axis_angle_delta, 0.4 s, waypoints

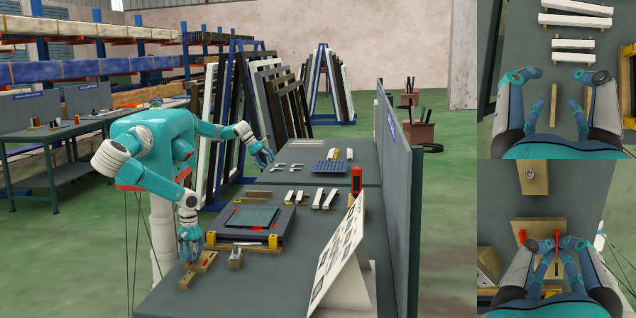R 284 -456 35, 0 0 -100, -66 75 0, 8, tips 0 -10 123, 12 0 123, 0 11 124, -11 0 123. L 441 339 177, 58 -1 -81, 57 -70 42, 60, tips 0 37 123, 37 0 123, 0 -36 123, -37 0 123. Base. Camera 772 -1847 712, -21 95 -22, 98 20 -5

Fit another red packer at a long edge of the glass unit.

right position: 1.3 1.3 6.7; rotation: -0.43 -0.90 -0.01 2.3; gripper: 0.0; thumb: 0.0 0.4 -0.2; index: -0.4 0.0 -0.1; middle: 0.0 -0.6 -0.2; ring: 0.3 0.0 -0.1
left position: 0.0 0.0 0.0; gripper: 6.0; thumb: 0.0 0.0 0.0; index: 0.0 0.0 0.0; middle: 0.0 0.0 0.0; ring: 0.0 0.0 0.0
base: 0.0 0.0 0.0
